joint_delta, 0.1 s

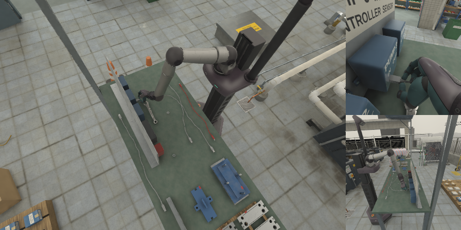R joints 11 76 1 87 69 -40 20, 600 -211 40, 49 -9 -87, -12 -99 3, 1, tips 18 34 107, 19 55 107, 7 44 65, -10 41 59, -22 41 53. Torso joints 891. Base. Camera 763 498 1227, -25 -36 -90, -87 49 5

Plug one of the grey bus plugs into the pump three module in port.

R500499500501500500501509t500495499i498510500m500500506r500499506l500498504 B500500500
